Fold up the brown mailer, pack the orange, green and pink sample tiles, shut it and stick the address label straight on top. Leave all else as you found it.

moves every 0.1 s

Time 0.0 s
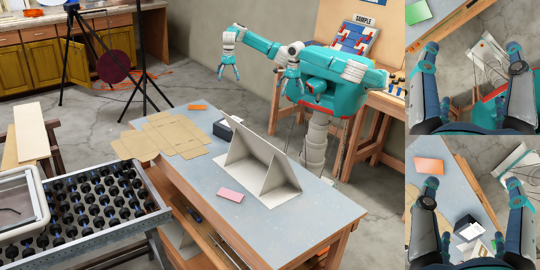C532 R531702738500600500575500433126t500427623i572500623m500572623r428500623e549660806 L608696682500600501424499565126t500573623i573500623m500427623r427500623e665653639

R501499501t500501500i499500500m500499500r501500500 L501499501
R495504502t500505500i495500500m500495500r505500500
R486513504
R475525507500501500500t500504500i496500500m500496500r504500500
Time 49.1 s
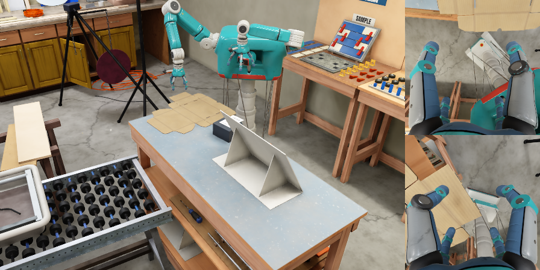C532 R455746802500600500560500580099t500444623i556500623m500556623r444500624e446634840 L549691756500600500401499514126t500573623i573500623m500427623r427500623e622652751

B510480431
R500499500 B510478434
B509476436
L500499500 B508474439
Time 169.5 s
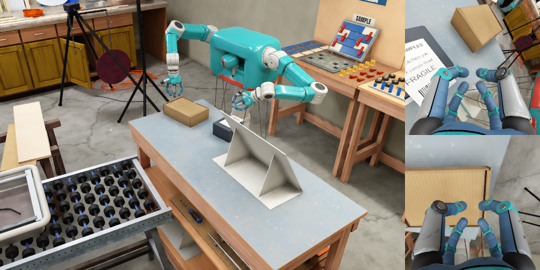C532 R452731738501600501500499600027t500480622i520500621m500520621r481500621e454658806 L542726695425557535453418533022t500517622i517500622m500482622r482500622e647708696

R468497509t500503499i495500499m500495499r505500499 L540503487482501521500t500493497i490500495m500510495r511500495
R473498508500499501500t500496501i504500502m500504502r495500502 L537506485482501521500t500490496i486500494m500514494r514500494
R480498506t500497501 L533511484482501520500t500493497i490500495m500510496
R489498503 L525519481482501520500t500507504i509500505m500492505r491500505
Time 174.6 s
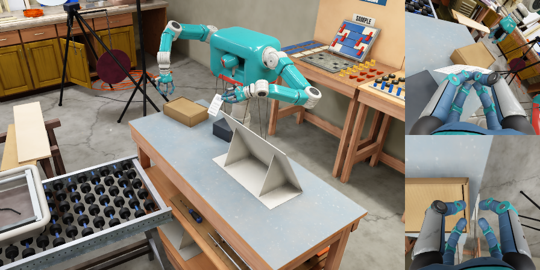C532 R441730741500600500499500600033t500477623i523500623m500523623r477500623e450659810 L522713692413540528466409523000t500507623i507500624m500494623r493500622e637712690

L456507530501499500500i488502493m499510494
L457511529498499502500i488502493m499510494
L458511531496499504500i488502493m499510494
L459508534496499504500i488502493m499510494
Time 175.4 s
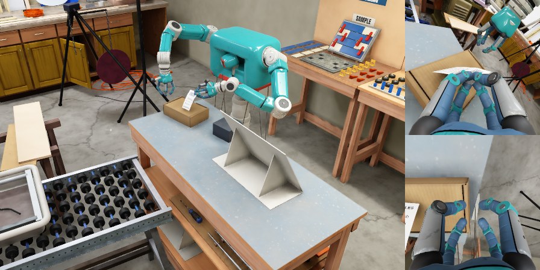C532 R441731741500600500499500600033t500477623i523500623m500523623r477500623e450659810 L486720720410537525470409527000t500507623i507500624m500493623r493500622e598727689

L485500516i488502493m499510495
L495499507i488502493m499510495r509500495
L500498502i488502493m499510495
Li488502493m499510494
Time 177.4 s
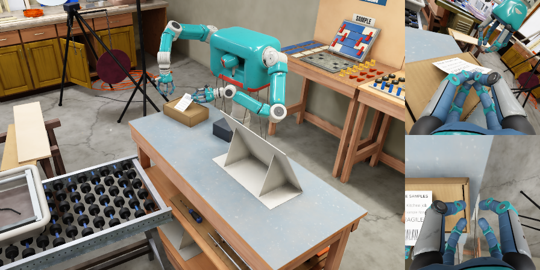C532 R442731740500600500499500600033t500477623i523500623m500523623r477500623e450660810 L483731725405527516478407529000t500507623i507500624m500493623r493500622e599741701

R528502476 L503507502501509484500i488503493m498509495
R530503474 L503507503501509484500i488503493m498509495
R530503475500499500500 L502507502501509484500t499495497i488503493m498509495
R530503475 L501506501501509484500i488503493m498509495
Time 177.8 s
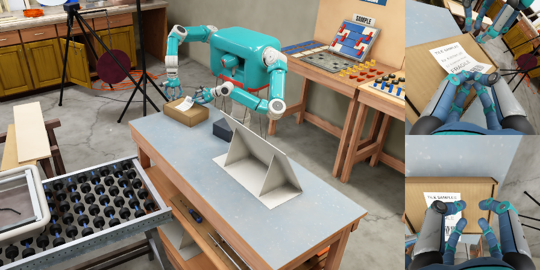C532 R454732729500600500498500600033t500477623i523500623m500523623r477500623e459663799 L484735726417548528461414531000t500507623i507500624m500493623r493500622e594729691

R526510478 L500506500501508486500i488503493m498509495
R519520484 L500504501501506489500i488504493m498509495
R511523492 L501502501500504493500i488504493m498509495
R504517497 L501500501500502497500i488504493m498509495
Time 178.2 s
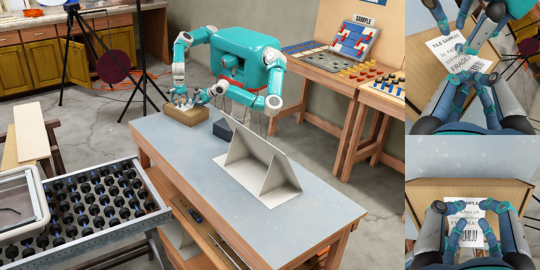C532 R462740721500600500497500600033t500477623i523500623m500523623r477500623e467671792 L484738726429560536450421534000t500507623i507500624m500494623r493500622e589722687

R502513500 L501499501t499495498i488504493m498509495
R501511501 Lt499495498i489504493m498509495
R501513501i501500501 Li489504493m498509495
Ri501500501m500499500r501500500 Lt499495497i488504493m498509495
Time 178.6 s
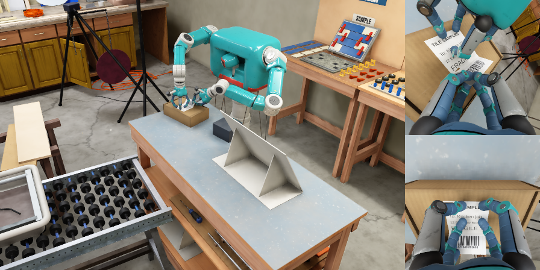C532 R462742721499600499498501600032t500478622i522500622m500523622r477500623e468673792 L484738727430561536449421535000t500507623i507500624m500493623r493500622e589722687

Rt500503499i495500499m500493498r507500498 Lt499495497i488504493m498509495
Rt500507497i489500496m500487495r513500495 Lt499495497i488504493m498509495
Rt500509496i486500494m500484493r516500493 Li488504493m498509495r510500494
Ri489500496m500489495r511500495 Lt500498499i494502497m499505498r505500497
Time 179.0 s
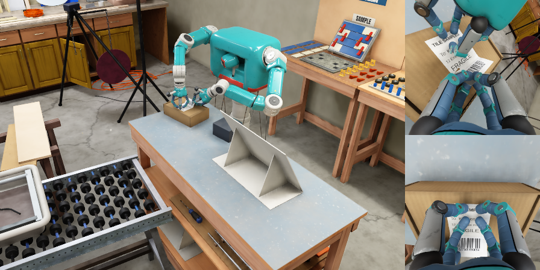C532 R462743720499600498498502600016t500484618i514500618m500513619r487500619e468673791 L484738727430561537450421534000t500507623i507500623m500493623r493500622e589722687

Rt500502501i496500499m500495499r504500499 L500498500t500499500i500500501m500500501r500500501
R500507504t500497504i502500502m500503502r497500502 Lt500501500i502500500m500498500r498500500
Rt500494505i506500504m500506504r493500504 L499499499t500503500i503500500m500497500r497500500
Rt500493505i508500504m500508504r492500504 L499498500t500504499i504500499m500495499r496500499
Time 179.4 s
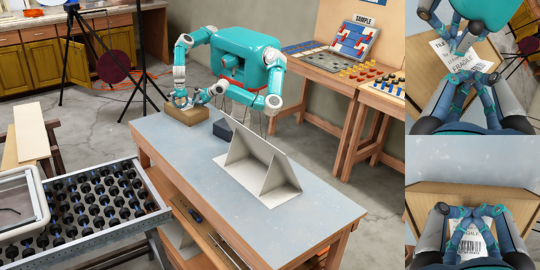C532 R462743720500600498498502600009t500488617i510500618m500510618r490500618e468673792 L484737727430561537450421534003t500509623i509500624m500492624r491500623e589722687

Rt500492505i509500504m500508504r492500504 L499497500t500508500i509500499m500489500r492500500
Ri509500504m500509504r492500504 L500497499t500513499i513500499m500483499r488500500
Rt500492505i509500504r492500504 L502498499t500510500i511500500m500483499r490500501
Rt500492504m500508503r492500503 L504498499i507500500m500484499
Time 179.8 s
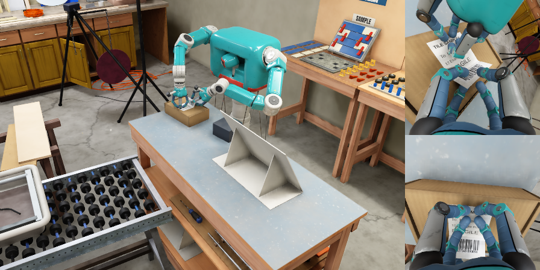C532 R462743721500600498498502600014t500486619i513500619m500514619r486500620e468673792 L484737727430561537450421534025t500520623i519500623m500482622r481500622e588722687

Ri508500504 L505498499m500487500
Rm500507503 L507498500
Rr494500502 L509498500m500496500
L511498501m500499500
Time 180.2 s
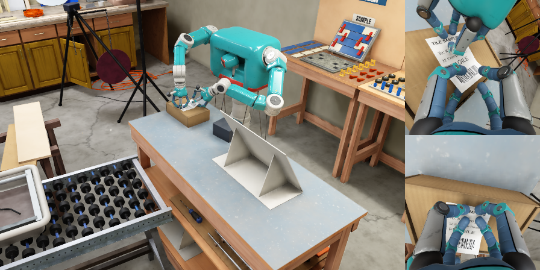C532 R463743721500600499497501600018t500485619i514500619m500516620r484500620e468673792 L486736727429561536450421535038t500522623i522500623m500471623r479500623e590722687

Rt500493503m500506503 L514498502m500501500
Rr496500502 L518497503m500503499
L524494504m500505499
Rt500495503i507500503r499500502 L522494505m500507499
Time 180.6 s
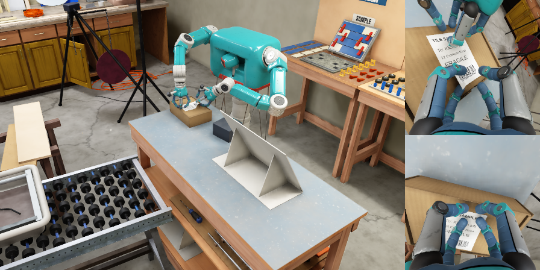C532 R464742721501600499497501600022t500482620i515500620m500517620r478500621e468673791 L492735728429560536450421535039t500522623i522500623m500470625r479500623e596721686

Rt500497502i504500502m500502502r502500501 L514496504m500509498
Rt500495503i506500502m500506503r500500502 Lm500509497
Rm500507503 Lm500509496
Rt500496502m500508504r500500503 Lm500505498
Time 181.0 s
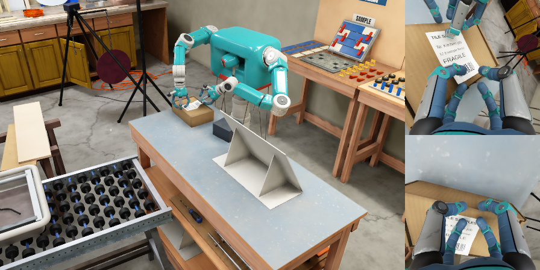C532 R463742721501600499497501600025t500479622i522500623m500518621r477500621e468673792 L496735729429561536450421535031t500522623i522500623m500478622r479500623e599721685

Rm500509504 Lm500501500
Rm500510504 Lm500499501
R499500499500500500500t500495501m500512504r499500503
Rm500513504 Lm500499501
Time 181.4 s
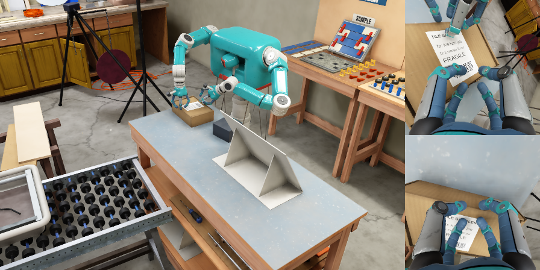C532 R463742721502600499497501600030t500477624i523500623m500520622r477500623e468673792 L496735729430561536449421535030t500522623i522500623m500479623r479500623e599721685

Rt500499500m500511504r499500503
R500502502t500502500m500509503r499500502
Rr499500501
R500505502m500507502
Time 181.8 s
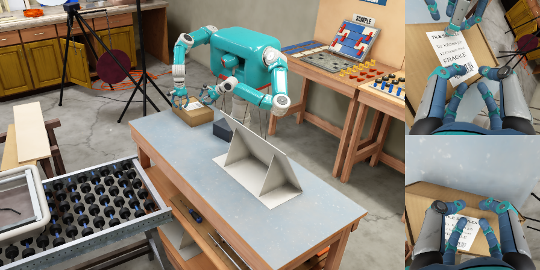C532 R463741720501600499498501600035t500476624i523500623m500525624r477500625e468673791 L496735729430561536449421534031t500522623i522500623m500478623r479500623e599721685

R499510503501500501500r499500500 L499498500
R499513504502500502500m500506502r499500500
R499514504r499500500 L499498499
hold
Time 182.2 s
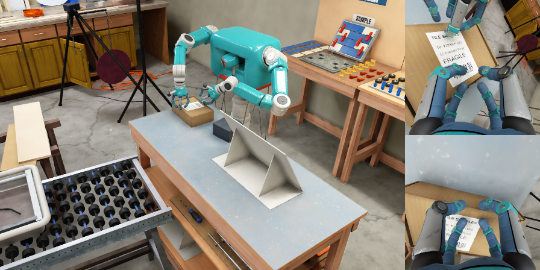C532 R463742720500600500498500600034t500477624i523500623m500524623r477500623e469673791 L496734729430561537450421534031t500522623i522500623m500478623r479500623e598721685

Rm500506503
Rr498500501
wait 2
L498500499
R499512502500499501500
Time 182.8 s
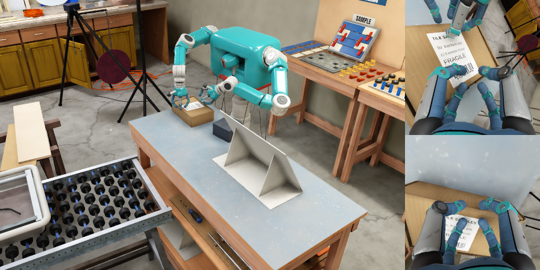C532 R463742721500600500498500600033t500477624i523500623m500523622r478500622e469673791 L495734729430561536449421535031t500522623i522500623m500478623r479500623e598721685

Rr497500502 L498500499
hold
Rm500508504
hold
R499505503 L511494495
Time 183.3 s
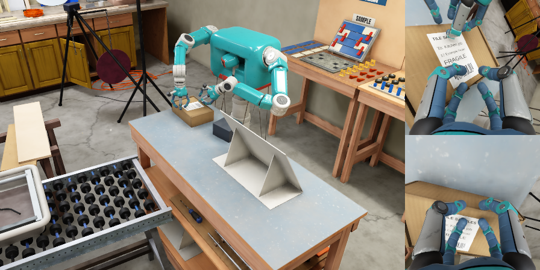C532 R463742721500600500498500600033t500477624i523500623m500523622r478500622e469673791 L495734729430561536449421535031t500522623i522500623m500478623r479500623e598721685

R500495504m500508505r496500503 L526487488
R512488509500505501500 L535483482
R529485518500511501500r499500501 L536482479
R542489521500515500500m500496498r502500499 L535483477
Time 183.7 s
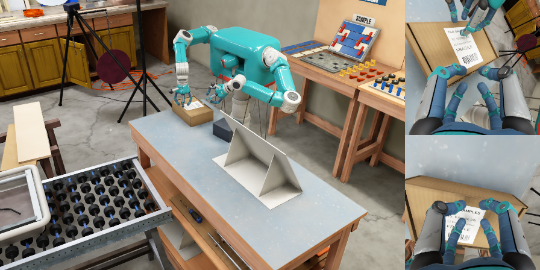C532 R468738725499600501505499600040t500477624i523500623m500530627r474500625e465666794 L508728721429561536449421534031t500522623i522500623m500478623r479500623e613713683

R549496517500516500500m500494496r503500498 L533484474
R540502511500512500500m500494496 L532485473500500500500
R525506509 L532485473
R511509506 L527487477
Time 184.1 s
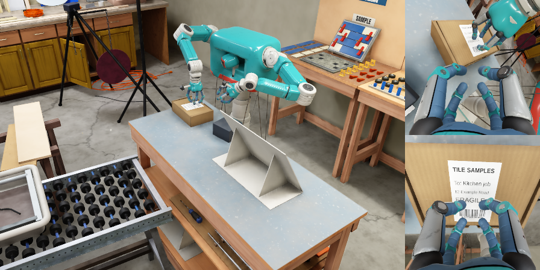C532 R485739730500600500522500598034t500477624i523500623m500524623r477500623e467659795 L522722710429561536449421535031t500522623i522500623m500478623r479500623e631702684

R504510503 L520490483
R501511501 L512494490
R500510500
R500509501t500499500
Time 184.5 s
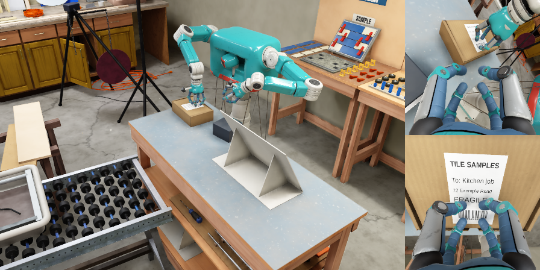C532 R486742730499600500522501598032t500478623i523500623m500524623r477500623e467661795 L528719705429561536450421535031t500522623i522500623m500478623r479500623e637699687

hold
Rt500498501
hold
Rt500497501
R500508502500500501500
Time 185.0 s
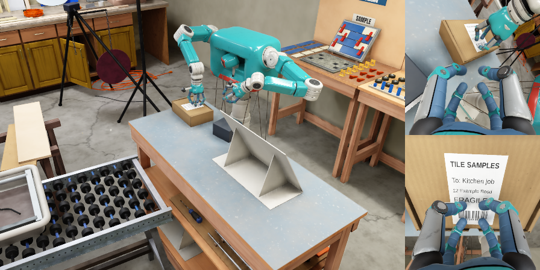C532 R486742730499600499522501598032t500478622i523500622m500524623r477500623e467661794 L528719705429561536450421535031t500522623i522500623m500478623r479500623e637699686

R501509502499500503500i501500502m500499501 L500499499
R501508502498500504500t500496502
R501508502498500504500m500500501r499500501
R500509502499500503500t500503499i496500499m500496499r504500499
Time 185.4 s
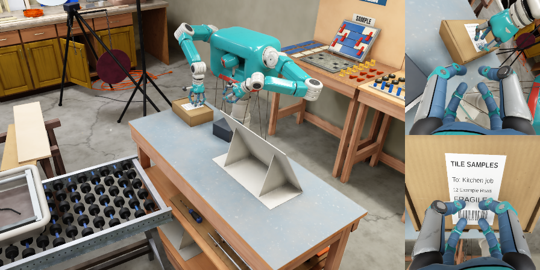C532 R486742731494600496522505597034t500475624i522500623m500523622r477500622e468658795 L528719705429561536450421535031t500522623i522500623m500478623r479500623e637699687

R500509501t500509497i491500496m500491497r509500497
Rt500507497i492500497m500493498r507500498
Rt500504499i496500499m500497500r504500500
Rt500500501i502500501m500502502r498500502
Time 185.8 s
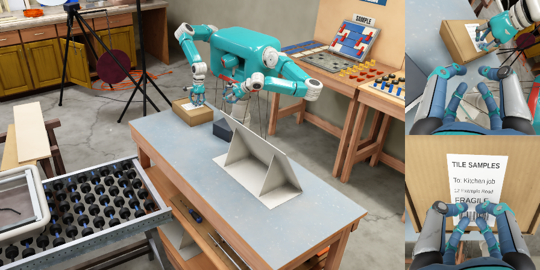C532 R486743730493600495522507597022t500481621i515500621m500516620r484500620e468658794 L528719705430561536450421535031t500522623i522500623m500478623r479500623e637699687

R500499505502500499500t500498501i504500501m500504502r496500502
R501490507504500497500i505500501
R503489507504501496500m500504502r496500502
R507494506503501495500t500497501i505500502m500504502r495500502
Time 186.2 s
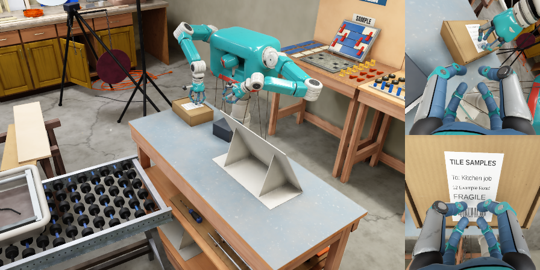C532 R486741732496600499523502597027t500479622i520500622m500520622r481500622e467657796 L528719705430561536449421535031t500522623i522500623m500478623r479500623e637699686

R507502504
R502504502501500499500m500503501
Ri501500500
Rm500501500
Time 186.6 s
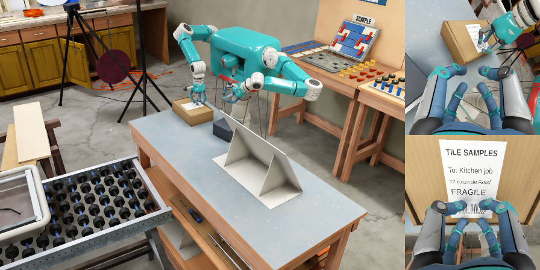C532 R488742733499600501523500597033t500477623i523500623m500523623r477500623e467658795 L528719705430561536450421535031t500522623i522500623m500478623r479500623e637699686

hold
R501500500
R500502500
R500505501499500499500
R500507501
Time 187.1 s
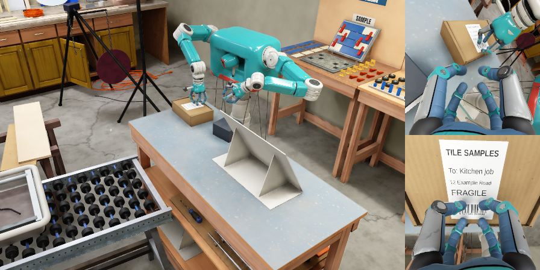C532 R488742733500600499523501597032t500477623i523500622m500523623r477500623e466659796 L528719705430561536450421535031t500522623i522500623m500478623r479500623e637699687

R500509501
R501509501501500500500
Rt500499501
Ri501500501
Ri501500502
R500504501t500489501i510500502m500509500r490500500 Lt500508500i508500500m500492500r491500500
